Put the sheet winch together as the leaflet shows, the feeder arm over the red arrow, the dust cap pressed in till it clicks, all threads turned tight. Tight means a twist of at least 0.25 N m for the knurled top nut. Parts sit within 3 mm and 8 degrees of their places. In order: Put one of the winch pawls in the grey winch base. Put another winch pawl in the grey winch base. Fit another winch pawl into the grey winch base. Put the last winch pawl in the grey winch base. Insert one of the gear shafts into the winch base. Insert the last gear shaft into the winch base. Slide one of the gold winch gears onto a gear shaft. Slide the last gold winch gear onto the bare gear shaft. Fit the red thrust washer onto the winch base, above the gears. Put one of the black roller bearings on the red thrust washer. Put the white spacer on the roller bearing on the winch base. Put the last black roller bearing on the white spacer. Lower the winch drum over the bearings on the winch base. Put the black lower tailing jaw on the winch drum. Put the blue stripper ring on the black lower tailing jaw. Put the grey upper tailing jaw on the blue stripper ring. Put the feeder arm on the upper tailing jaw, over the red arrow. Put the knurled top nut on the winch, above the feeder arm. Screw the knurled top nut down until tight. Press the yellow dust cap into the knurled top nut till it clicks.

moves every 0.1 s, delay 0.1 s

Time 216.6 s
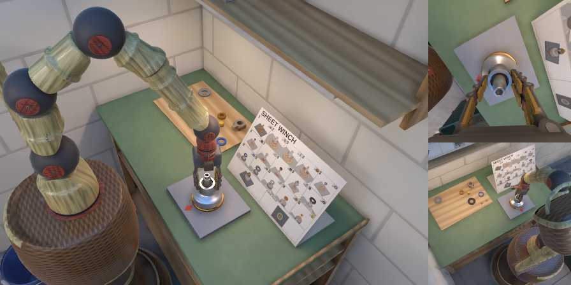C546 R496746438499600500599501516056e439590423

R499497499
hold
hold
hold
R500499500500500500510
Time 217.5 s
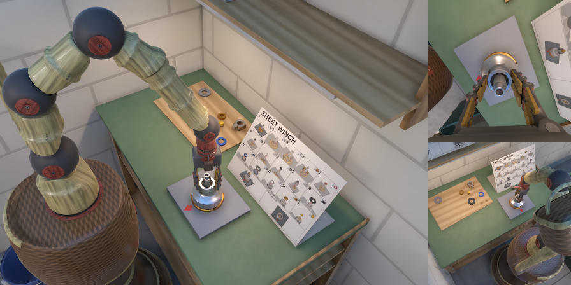C546 R496746437499600500599501516056e439590423

hold
hold
R498498499
hold
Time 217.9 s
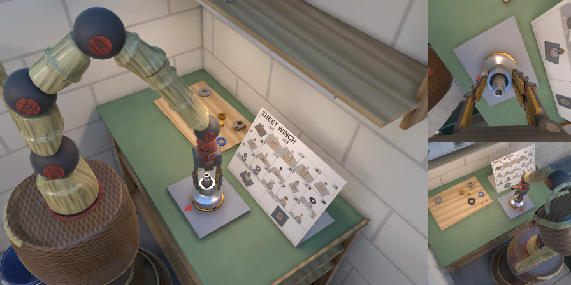C546 R496746438499600500599501516062e439590423

hold
hold
R499488500
R499475501
R499461509
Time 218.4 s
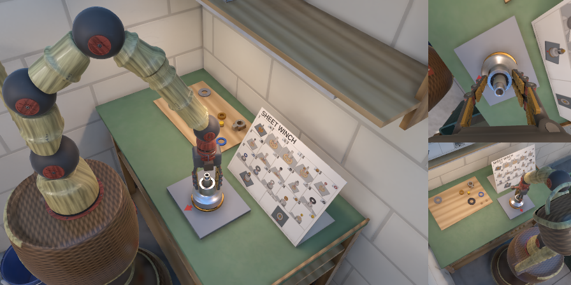C546 R496745438499600500599501516062e438590423

R497456519500500500519
R498466534
R498483547
R498500554
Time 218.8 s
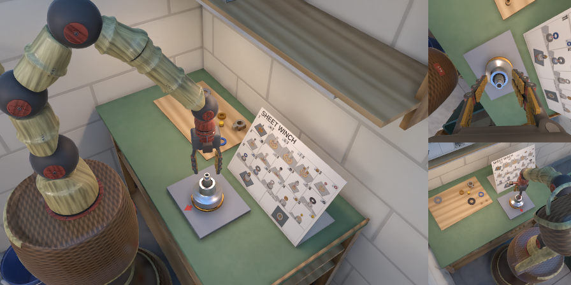C546 R495728448500600500599500516062e428583425

R498509556
R497513555
R496514554
R496514553
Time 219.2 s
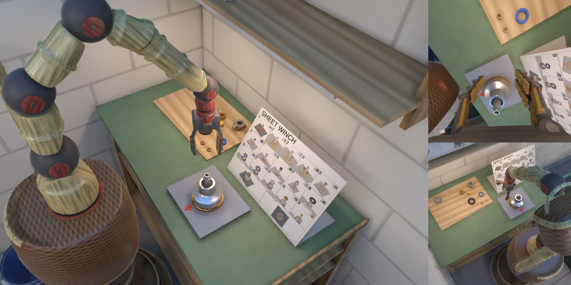C546 R495732471499600498599501516081e433588437

R497514553
R497514554
R497514554
R497514553
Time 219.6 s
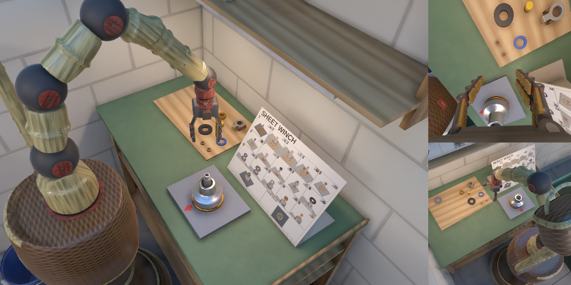C546 R494738491499600498599501516081e437593447

R497514553
R497514553
R497515553
R498518550
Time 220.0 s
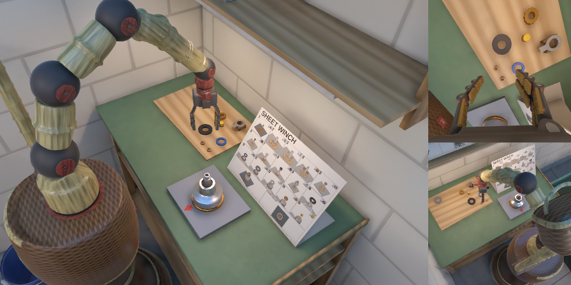C546 R493744514499600498599501516081e440602461

R498522544
R498525527
R499523510
R499514500
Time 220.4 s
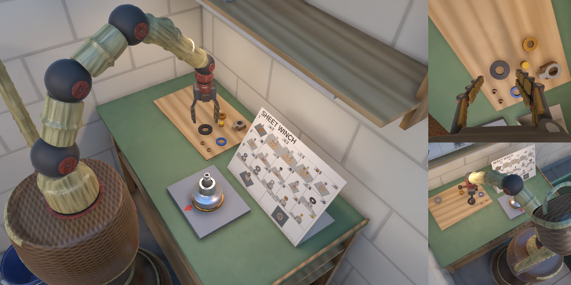C546 R493753532499600498599501516081e443612473

hold
R499499499
hold
hold
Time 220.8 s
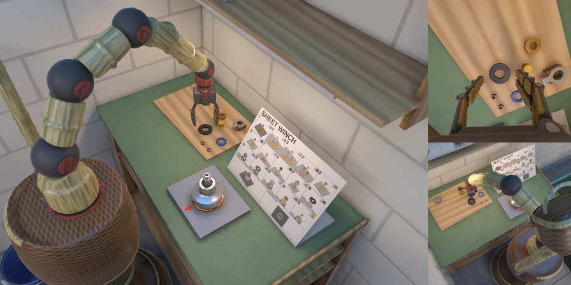C546 R492757532499600499599501516081e444615475

hold
hold
R500498498
hold
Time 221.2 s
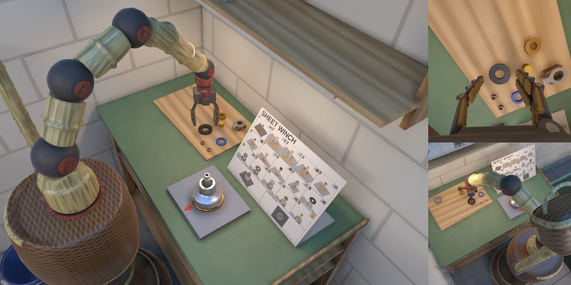C546 R492757533499600499599501516081e444615475

hold
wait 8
R499508498
R499518498
R499521498
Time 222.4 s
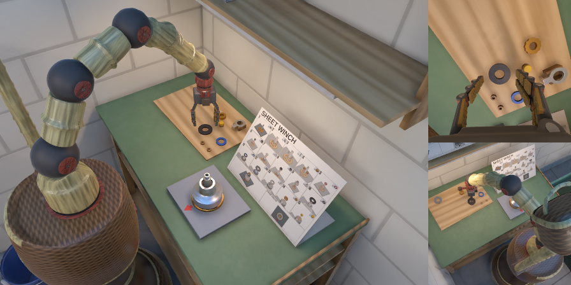C546 R492760532499600499599501516081e445617476

R500515499501500499500
R500507498
hold
hold
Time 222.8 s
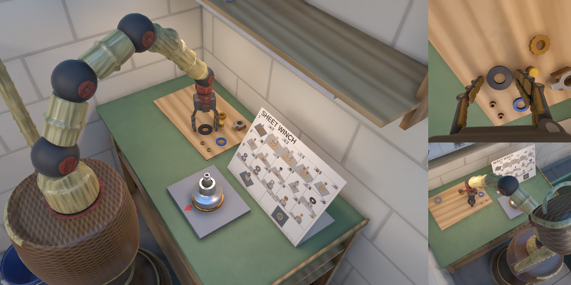C546 R493766532500600500599500516081e446620477

R499498499500500500474
hold
hold
hold
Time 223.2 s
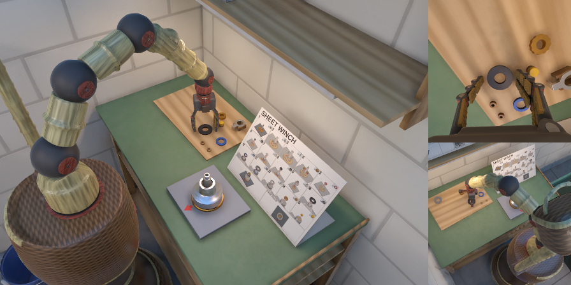C546 R492766532500600500599500516081e446620477

hold
hold
hold
R500498499
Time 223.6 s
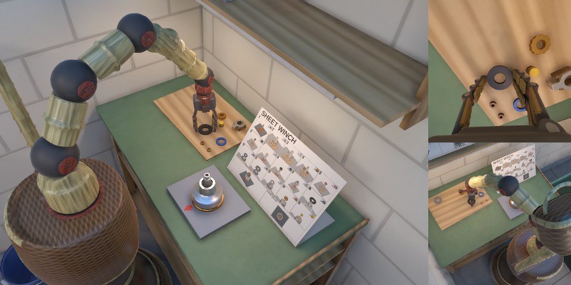C546 R492766532500600500599500516064e446620477

hold
hold
hold
hold
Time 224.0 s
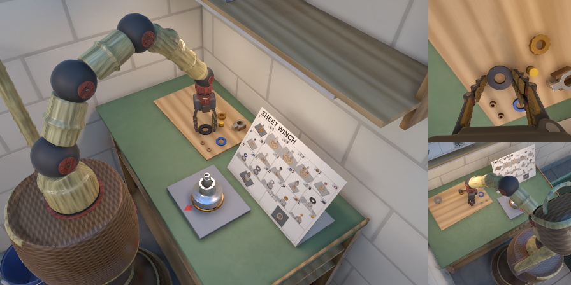C546 R493766532500600500599500516063e446620477

R499487498
R499476494
R501468480
R501469463
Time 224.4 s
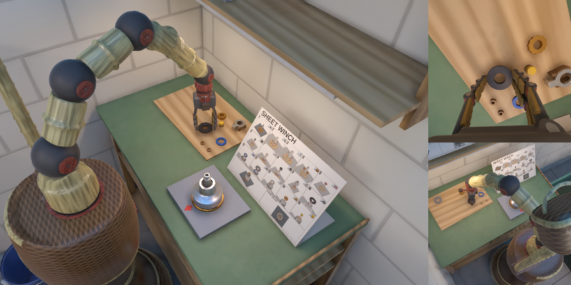C546 R493762532500600500599500516063e444616475

R502472453
R501476449
R501478448
R502478448
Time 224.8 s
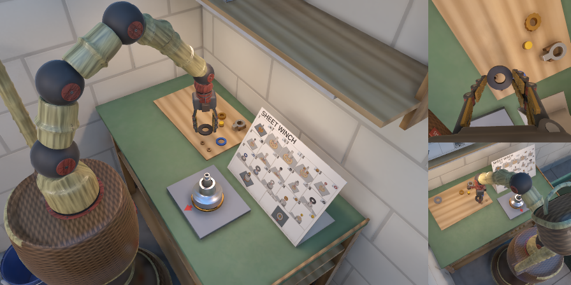C546 R493750514500600501599500516063e442604462

R502478448
R501478447
R501478447
R502478447
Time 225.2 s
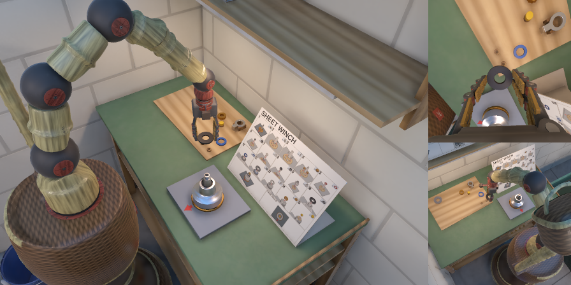C546 R494740490500600501599500516063e436592444

R502478447
R502477447
R502477447
R502478448
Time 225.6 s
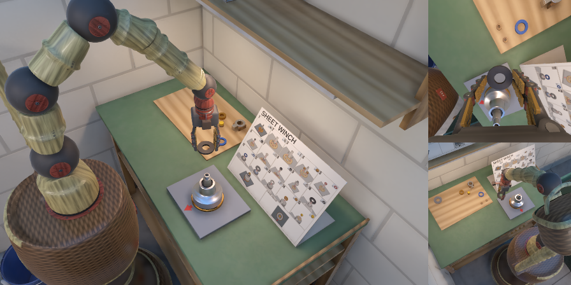C546 R495733471500600501599500516063e432587434

R501478448
R501479448
R502485449
R502494455
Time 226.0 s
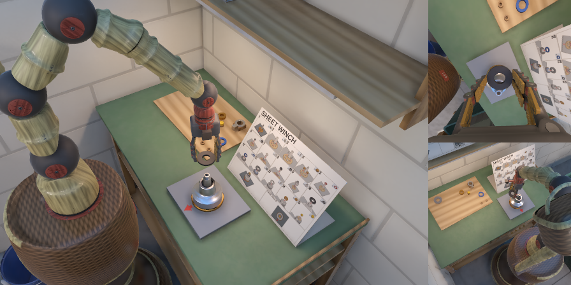C546 R495724450500600501599500516063e424581423

R501506472
R501514489
R500512498
hold
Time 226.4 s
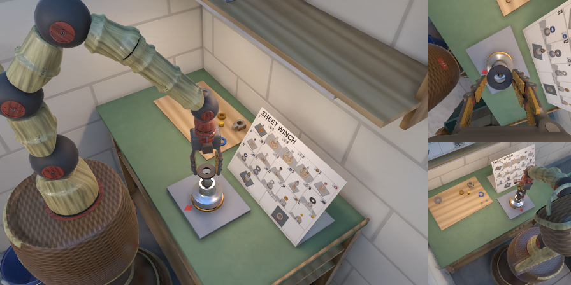C546 R496726437499600500599501516063e426582420

hold
R498498499
hold
hold
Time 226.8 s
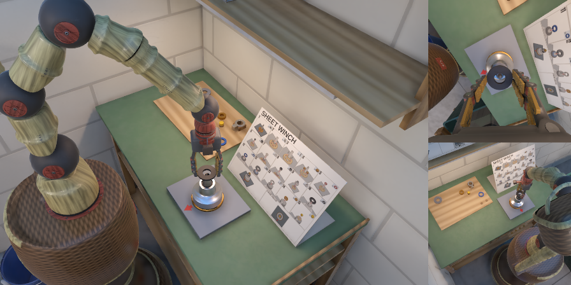C546 R496727437500600500599500516063e426581420

R500500500
hold
R499499500
hold
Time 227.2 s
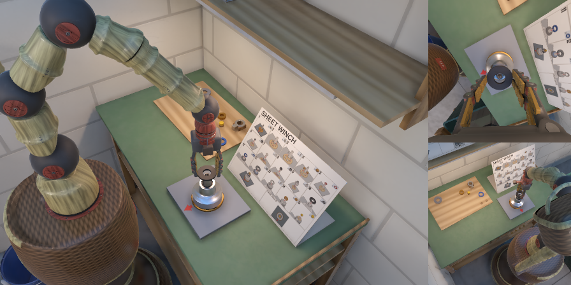C546 R496727438500600500599500516063e426582420

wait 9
R499498499
hold
hold
hold
R499505500
R500512500
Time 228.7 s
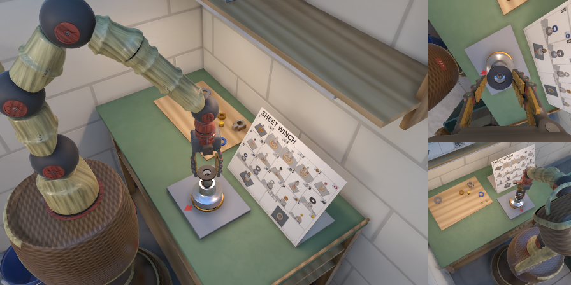C546 R496728438500600500599500516063e426582420

R500514499
R501510499500500499500
R499507499
R498507500
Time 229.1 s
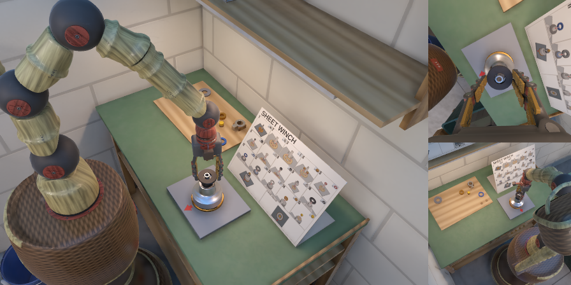C546 R496733438500600500599500516063e430584421

R499511500
R500515499
R500513499
R499508499
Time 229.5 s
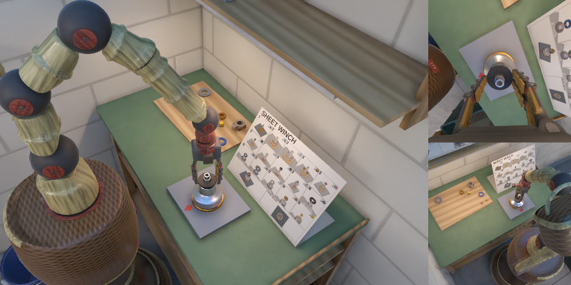C546 R496738438500600500599500516063e433586422

R499503499
hold
hold
R499499500500500500510
R499499500500500500508
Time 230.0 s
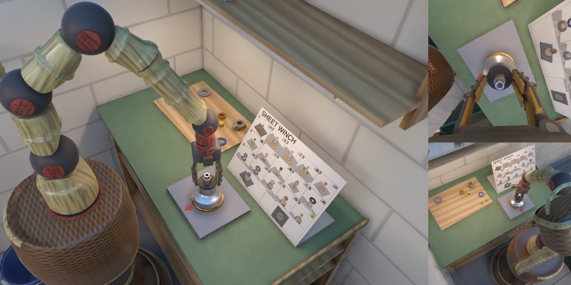C546 R496740438500600500599500516063e434587422

hold
hold
hold
hold
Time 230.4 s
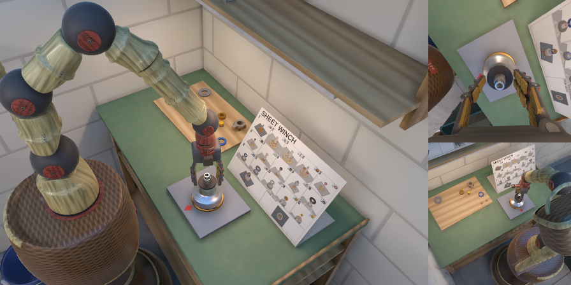C546 R496740438500600500599500516071e434587422

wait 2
R500488500
R501479504500500500493
R503482521
R506493539
